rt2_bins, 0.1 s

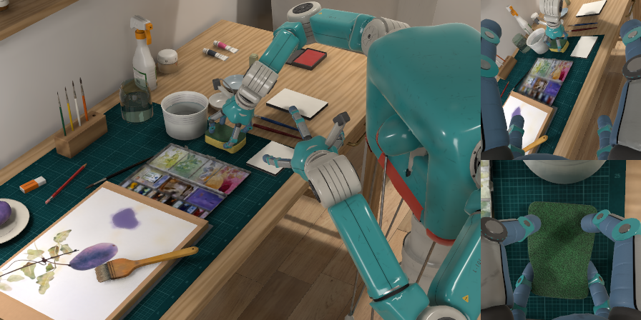R 413 -424 762, 36 -34 -87, -93 -5 -37, 60, tips 0 -34 123, 34 0 123, 0 39 124, -43 0 123. L 361 70 1034, -7 -94 -32, -98 0 22, 126, tips 0 73 123, 73 0 123, 0 -73 123, -73 0 123. Camera 729 1144 1812, -18 -79 -58, -97 23 -2

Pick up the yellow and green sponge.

0 133 135 140 128 128 131 164 128 128 128 128 128 128 128 127 128 129 128 128 128 128 128 128 128 128 0 128 128 128 128 128 128 128 128 128 128 128 128
